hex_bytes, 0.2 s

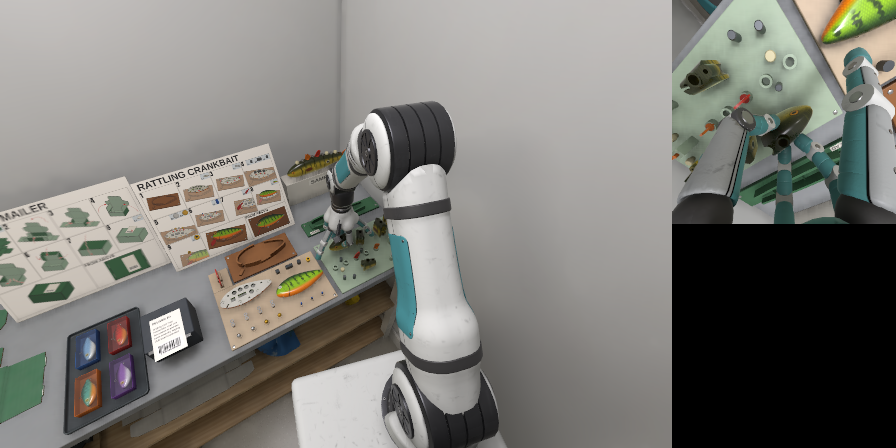R 17 757 589, 0 100 -1, -47 1 88, 27, tips 0 -22 147, 98 -32 141, 11 17 146, -12 18 146, -98 -32 141. Base. Camera 814, 0 76 65, 100 0 0

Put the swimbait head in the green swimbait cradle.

81695775384D7FB7FEEBF8008008007E580680E8008008007F47FE80381B80780E800800800
